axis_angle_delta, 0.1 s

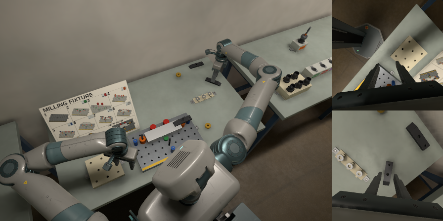R 499 -749 44, 0 1 -100, 39 -92 -1, 44. L 354 48 159, 0 0 -100, 82 57 0, 60. Base. Camera -5 166 1136, 39 -39 -83, -66 -75 4

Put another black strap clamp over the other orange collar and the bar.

right position: 0.0 0.0 -1.1; rotation: -0.68 -0.17 -0.71 0.3
left position: 0.0 0.0 0.0
base: 0.0 0.0 0.0
